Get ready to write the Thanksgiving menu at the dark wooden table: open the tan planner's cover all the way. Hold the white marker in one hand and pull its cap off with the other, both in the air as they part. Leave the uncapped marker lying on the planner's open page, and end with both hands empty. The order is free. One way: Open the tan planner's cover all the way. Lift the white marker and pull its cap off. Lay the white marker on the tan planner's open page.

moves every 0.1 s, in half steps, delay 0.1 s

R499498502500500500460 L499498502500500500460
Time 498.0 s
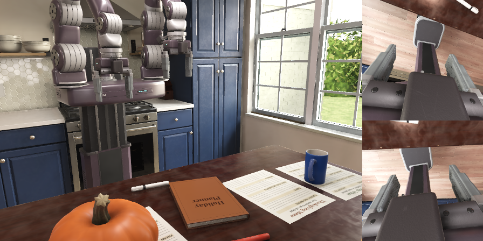C513 R446531466500600500421500439094e412420495 L497515506500600500421500438094e474416556

R506504499500496500460 L505506495498504499460
R515514492498488500460 L515518486496508499460
R527528483496480501460 L528534472493514498460
R541540475494474499460 L541550457489520497460
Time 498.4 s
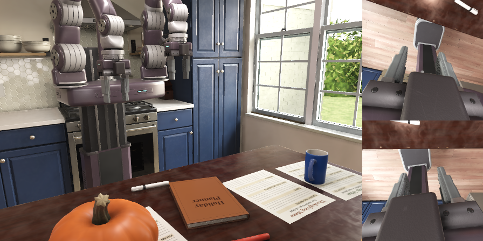C513 R448533465499600499425499434040e414421493 L499517504500600498419499442040e475417554

R551548473494470499475 L551562448486524495475
R553552473494468499500 L555568447488524495500
R551556471492468500500 L555570447486524495500
R551556473492468500500 L553572446486524493500
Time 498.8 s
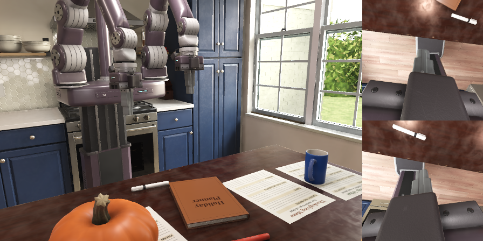C513 R458544459499600495441496419000e426427486 L510531493502599490410497457000e484422540

R549558473494468499500 L551572448486524493500
R547558474493470498500 L550572451486522493500
R547560474491470498500 L550574451486524493500
R546562476492468500500 L548578453486524493500
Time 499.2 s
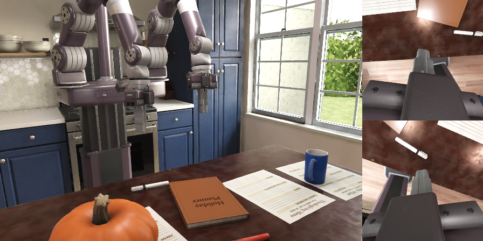C513 R469557453501600491461492408000e438438479 L521547481502598480404497473000e495433527

R544564477494468499500 L546578454486524495500
R540566478493468498500 L545578456486524495500
R538568478493468498500 L541582457486524493500
R533570482492468500500 L537584460486522493500
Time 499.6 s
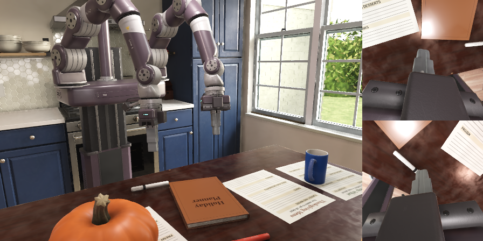C513 R478572448503599487484487402000e447451474 L531564471501596471400498491000e506449518

R529572485492468500500 L532588463486524495500
R526576487494468499500 L527590469486524495500
R518568489493468498500 L521582476486524495500
R509558494491468498500 L513570485486524493500
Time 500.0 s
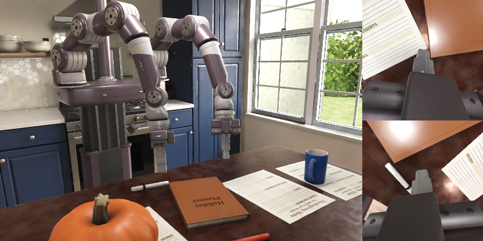C513 R485588444506598484508483402000e455466471 L538584463498593463400501509000e513471514

R503540497494474499500 L504548491488518495500e511560503
R500524500496484499500e503520495 L497530497491512496500e508538500
R498510500498492499500 L496514499495508497500e504522501
L498504500
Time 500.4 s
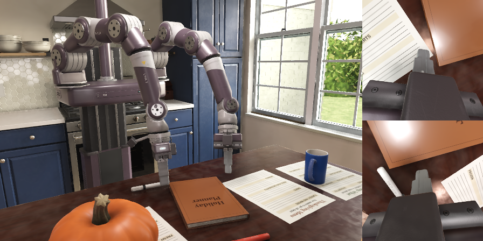C513 R486596444509598481523480405000e456475470 L540593461495590456402505521000e516484515

R498500500
hold
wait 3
R494496501 L496496501
hold
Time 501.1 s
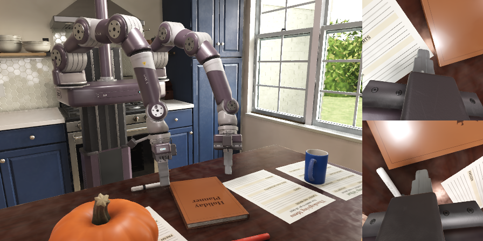C513 R486596444509598481524479405000e457476470 L540594461495590456403506522000e516485515

R495498503
L497498503
hold
R498502500 L496500501
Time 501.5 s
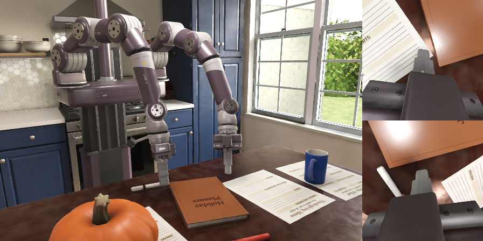C513 R486596444509598481524480405000e456475470 L540594461495590456403506522000e516485515

R497518503 L491512496498500500500
R497534503500498500500 L488524493
R499540504 L486530493499500502500
R505532503 L486528495
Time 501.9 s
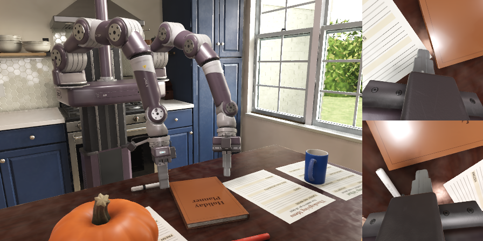C513 R485600444509598481524480405000e457479470 L538596460495589456403505522000e515488514

R507520504 L490520500
R507510504 L494508501
R509502504
R510498506 L496498501
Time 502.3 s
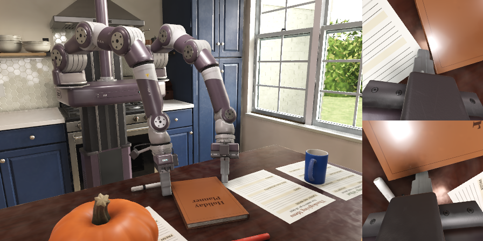C513 R487605444509598481525480405000e458484470 L537601459494589455402504522000e515492514

R507494504500500498500
R505488503501500494500
R507478502501500487500
R509470502504500483500
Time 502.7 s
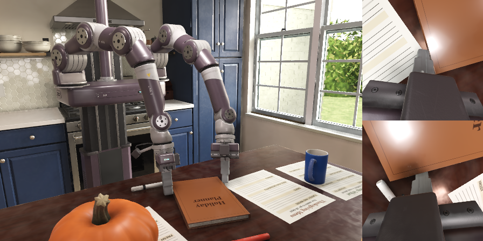C513 R488605445510598481524480405000e459484471 L537601459495589455402505521000e515492514

R509458504507500478500
R514446505507500471500
R520434505504498468500
R527426508504500466500
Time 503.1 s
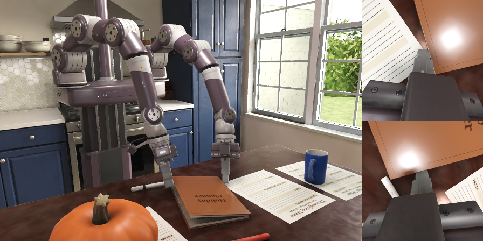C513 R490597445524596485521480404000e453477470 L538601459495589455402505521000e515492514

R538420513504500466500
R549418517504502466500
R561424520503502468500 L498496500
R569432522502502473500 L500492502498502499500
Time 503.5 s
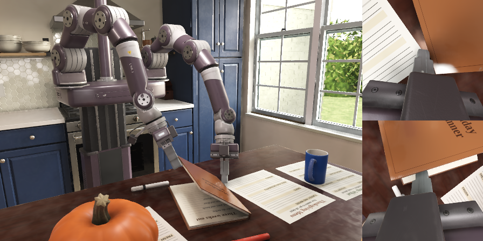C513 R498581447546588486515477404000e446467473 L537602459494589455402505521000e515492514

R580440524502502475500 L511480510491500498500
R584452525501504477500 L520466516487500497500
R589464527499504480500 L527454524483500496500
R583474527500502484500 L530444530481500497500
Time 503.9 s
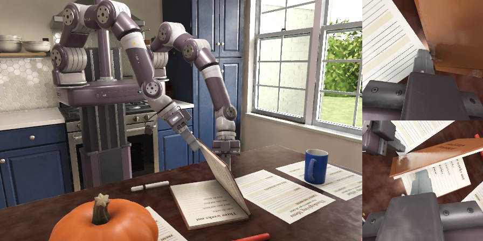C513 R515568451561578486508476403000e447464478 L539598461496587451403507522000e515490518

R563486522499502488500 L528438530481502497500
R545494514498502492500 L524438529481502497500
R533500510499502494500 L519440528481500497500e506468542
R533500510499502494500 L514446525481500497500
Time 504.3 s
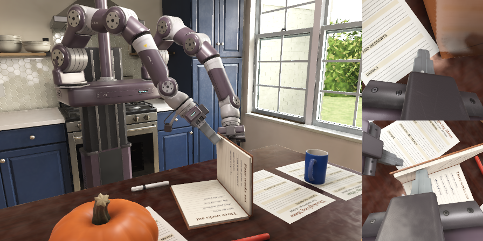C513 R530565455567572484504475403000e452468483 L546585467498579439403513521000e515484528

R538504511 L508460517485500498500
R538508513501500496500 L507478511489500499500
R531508509 L514498507
R516504504500500498540 L523516509
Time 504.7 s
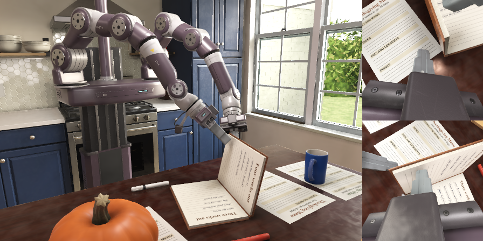C513 R538566458569570483502474403000e456473485 L549577471500571430403518518000e516480535

R489498499500500502500 L531524511501504498500
R461496493501498506500 L534530512504506493500
R434496490501496512500 L525540510506506492500
R415498488502494516500 L513548509508506490500
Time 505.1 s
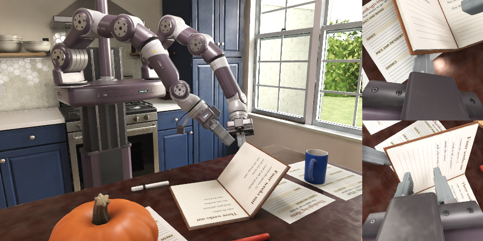C513 R538567457568571484503475403040e456473484 L556582473499572431404519521000e521485535

R402502487503492520500 L506556507510506489500
R396508488503492522500 L504556507510506489500
R395512491504492524500 L511546510510508489500
R393514493504492526500 L520534514509508487500
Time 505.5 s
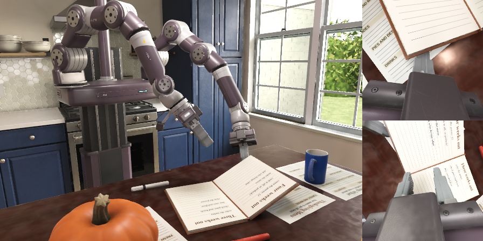C513 R519567455559580488511477403040e450463480 L559594475501576435407524527000e523495534

R394518495502492526500 L523520517509506487500
R396522495502492524500 L521510519510506489500
R394524495504492524500 L517502520510508489500
R394528497504492524500 L512500522508506492500
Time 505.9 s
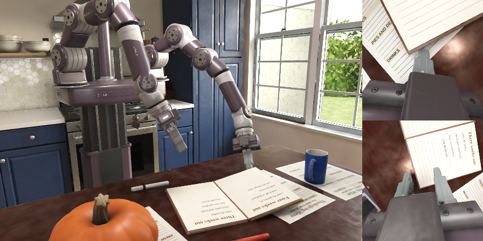C513 R497571454545589493521482404040e446456474 L564600478503580441411529534000e525499534

R395536499504492526500 L502498524505504495500
R399542500504492526500 L494496526
R405550501502492524500 L490486527
R414554501502492524500 L488470526500500500540
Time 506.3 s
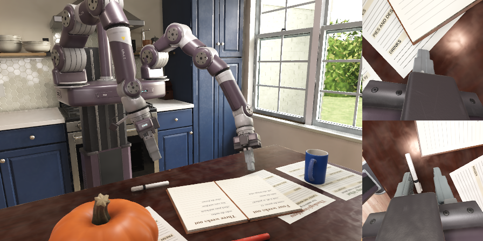C513 R476578453529596499529490405040e443456468 L565600483505582443413532539000e525498536

R433554502504492524500 L488446517502504500500
R455550503503492522500 L485428508506508501500
R476538502502494518500e519522485 L477418497510512500500e495412489
R488522501500496510500 L463414493513518501500
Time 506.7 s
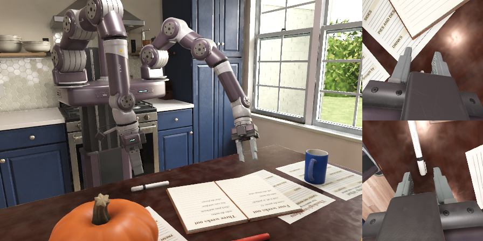C513 R462589454512599503536498407040e445463461 L563590487504583445414531541040e523487538

R494510501499498504500 L446416489515520501500
R495502503 L441428486515520501500
Re511498493 L460460489
Re508498492 L484486496
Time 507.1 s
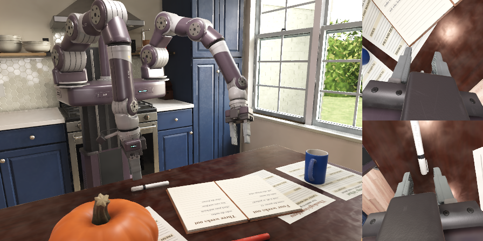C513 R461593454507600504538501407040e447466461 L553573485498588453421527555040e518468535

Re509500494
Re509498494 L498498500500502500500
Re509498494
R496498501e508498492
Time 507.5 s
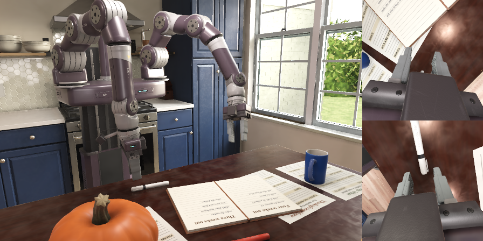C513 R461593454507600504538501407040e447466460 L552572484497589454422526557040e518467534

hold
hold
R496510501 L491498498502502500500
R496528501 L483496496506508499500
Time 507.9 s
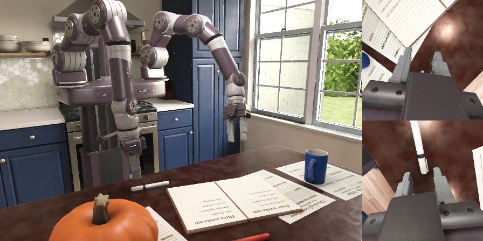C513 R461592454507600503538500407040e447466460 L551572484497589454422526557040e518467534

R496538501 L467494490508512500500
R496542501500502500500 L449492486510512500500
R496536501 L438492482510514500500
R496528501 L434492481510514500500
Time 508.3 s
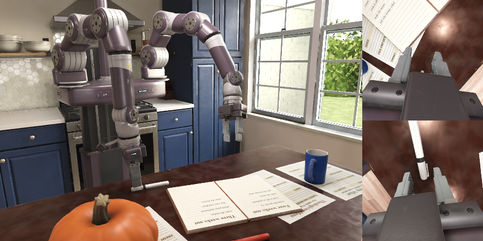C513 R461600454507600504537501407040e448474460 L545571482494591460426523564040e515464531

R496518501 L434492481510514500500
R498510500500500500460 L434494481510514500500
R498504500 L434496481510514500500
L433496479508516500500
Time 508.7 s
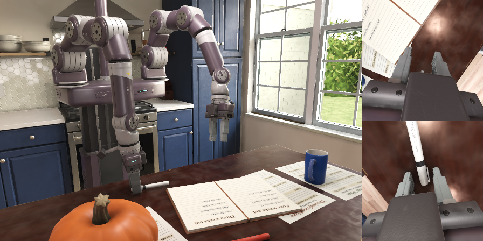C513 R461605454507600504537501407023e448478460 L531570478491594468434518573040e508460526

L433498479509516502500
L435500479510514500500
R500490502 L434504481510514500500
R500472502498498500500 L434506481510514500500
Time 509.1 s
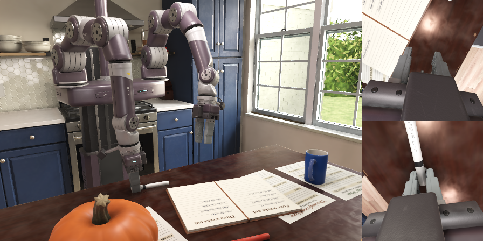C513 R461605454507600504537501407017e448478460 L517570474489597477442513581040e501458519

R510450506 L436510481510514500500
R522430513500496500500 L438514482508514500500
R532430521 L447518484509514502500
R537446524502498500500 L458522488511514501500
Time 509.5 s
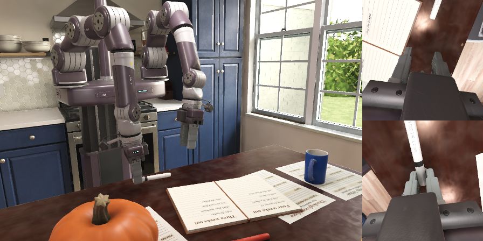C513 R464595454507600503538500408017e450469461 L503573469488598485451507587040e494459512

R532466521 L471518493508512500500
R522480513500498502500 L483512498506510499500
R512488507500498502500 L492506500
hold
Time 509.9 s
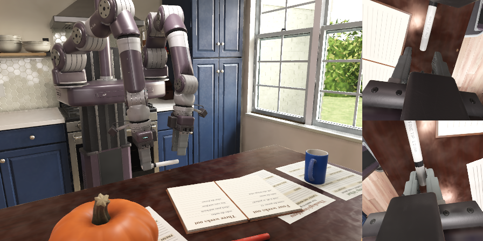C513 R470587458507600503540500408017e452461466 L497577467487599493459501591040e491463507

hold
L499498502
hold
hold
R501500504
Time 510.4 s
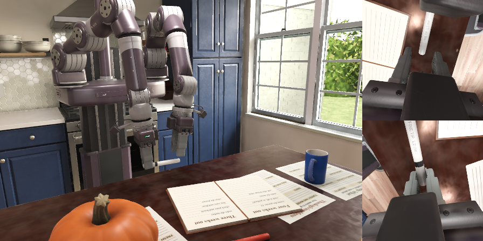C513 R471586458506600503540501408017e452461467 L497577467487599494460501591040e490463507

hold
hold
hold
L494514499500502500500
L487530497
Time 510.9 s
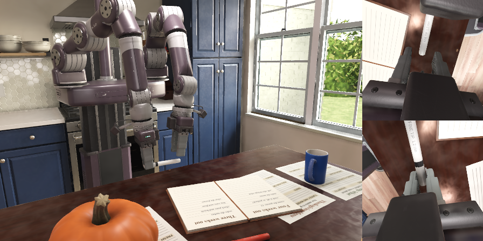C513 R471587458506600503540501408017e453461467 L497577467487599493460501591040e490463507

L487532497500502500500
L492526500
L496518501
L497512503
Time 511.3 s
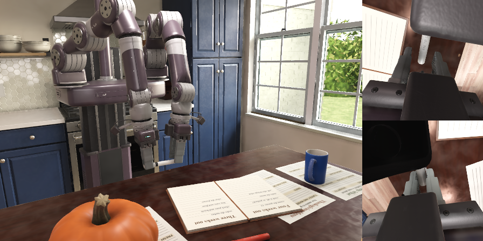C513 R471587458506600503540501408017e453461467 L495584466487599494461500592040e490468505

L499504502500500500500
hold
hold
L498498500500500500460
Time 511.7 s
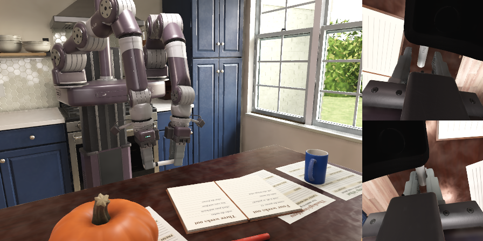C513 R471587458506600503540501408017e453461467 L494585467486599494461500592040e490470504

hold
hold
hold
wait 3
R494498499
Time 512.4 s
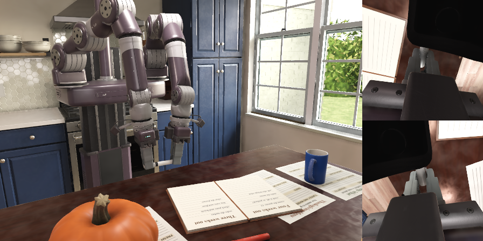C513 R471587458506600503540501408017e453461467 L494585466486599494461500592013e490470504

R489498499
R481498497
R476498494
R471498491
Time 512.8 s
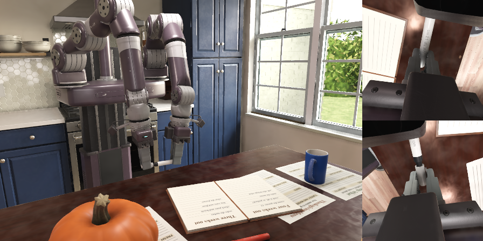C513 R469586457506600504540501408017e452461466 L494585466486599494461500592013e490470504

R469498489
R467500490
R469500491
R476500494
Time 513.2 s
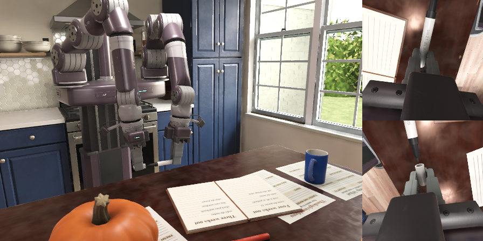C513 R463586454506600504540501408017e448460462 L494585466486599494461500592013e490470504

R483500498
hold
R495500503
hold
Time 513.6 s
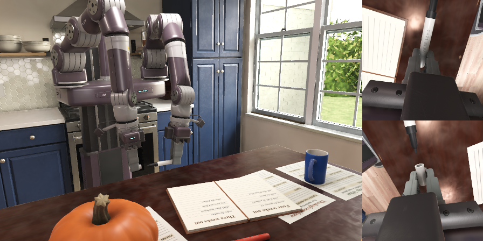C513 R460586453507600504540501408017e446460461 L494585466486599494461500592013e490470504

hold
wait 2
R499504502 L511500493500498500500
R499510502 L522500482500494500500
R500520502 L538500470500490500500
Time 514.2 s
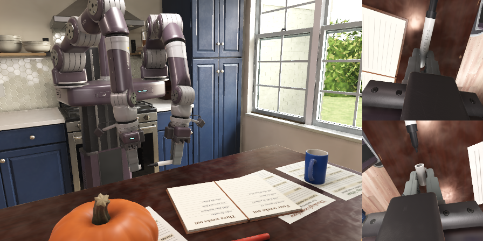C513 R460587453506600504540501408017e447460460 L495585466486599494461500592013e490470504

R500528502 L552502458498488500500
R499530502 L558506451498488500500
R499532502 L560510450500488498500
R499532502 L560514450500486498500
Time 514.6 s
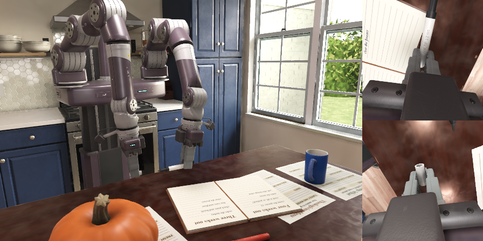C513 R460592453507600504540501408017e447466460 L505586457486599493453499589013e496477502

R497532503 L558522451498486499500
R499528502 L549532457498486499500
R499526502 L541538467498486499500
R499522502 L527540477498488499500
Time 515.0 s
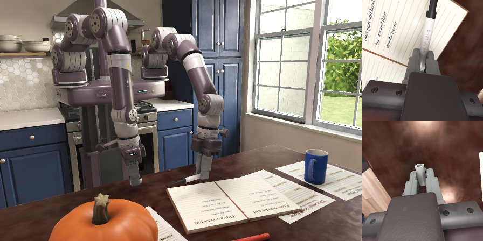C513 R460599453507600504540501408017e447473460 L518591447487599493445499583013e501490499

R499518502 L516536488498488499500
R497512503 L505526497500490500500
R497506503 L500516500500494500500
R498504500 L499510502
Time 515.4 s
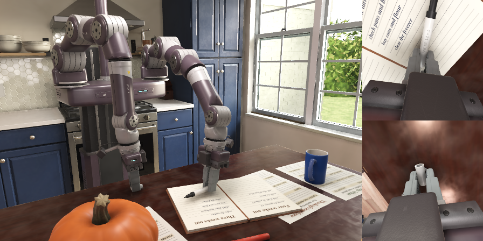C513 R460604453507600504540501408017e448477460 L522599443488599491438499578013e503502498

R497504503 L498504500
R499502502
hold
hold
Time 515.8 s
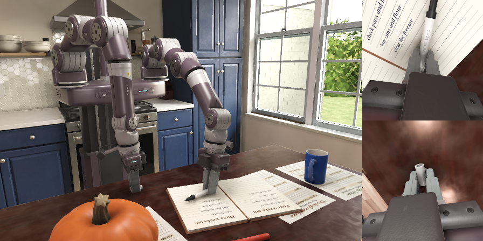C513 R460605453507600504540501408017e448478460 L522601443488599491437499578013e503504498

hold
hold
hold
L499498504
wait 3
R497498503500500500523 L499498502500500500527
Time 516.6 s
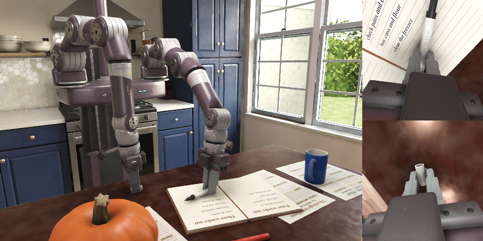C513 R460605453507600504540501408017e448478460 L522601443488599491437500578013e503504498

hold
R499500502
hold
R499492502 L499492502
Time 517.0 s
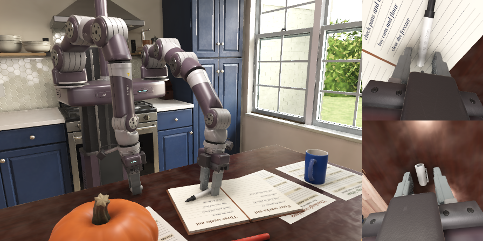C513 R460605453507600504540501408040e448478459 L522601443488599491437499578040e503504498

R499480502 L499482502
R495464503 L499464506
R487446505 L503442514
R481430507500500500540 L506428523500500500540
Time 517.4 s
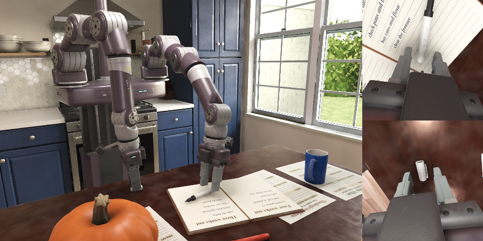C513 R460599453507600504540501408040e447474460 L522596443488599491437500578040e503499498

R475422508500500500540 L507418529500500500540
R471422509500500500540 L508420533500500500540
R469432510 L509428535500500500519
R471448509 L508444533
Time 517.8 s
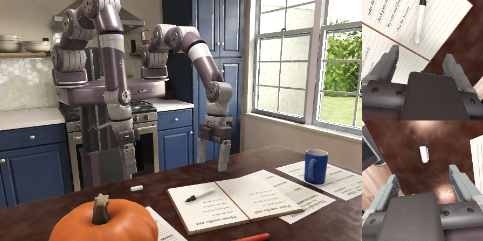C513 R455583454507600503540500408094e443459461 L524579450489599490437501578094e504481502

R477466508 L506462525
R485482506 L504478516
R493492504
L499496502
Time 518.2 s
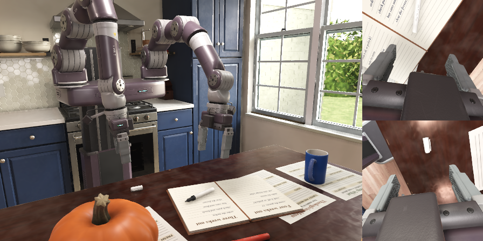C513 R452576455507600503540500408094e439450462 L525572454489599490437500578094e505472505

hold
hold
hold
hold
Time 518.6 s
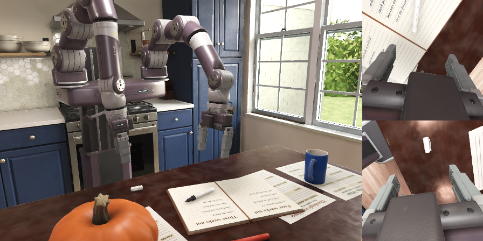C513 R452576455507600504540501408094e439450462 L525572454488599490437500578094e505472505

hold
hold
hold
hold
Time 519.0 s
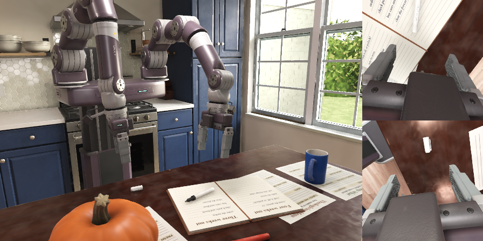C513 R452576455507600504540501408094e439450462 L525572454488599490437500578094e505472505

hold
hold
hold
hold
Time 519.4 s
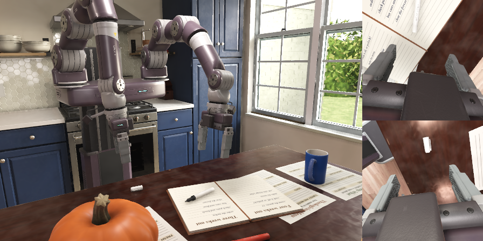C513 R452576455507600504540501408094e439450462 L525572454488599490437500578094e505472505

done
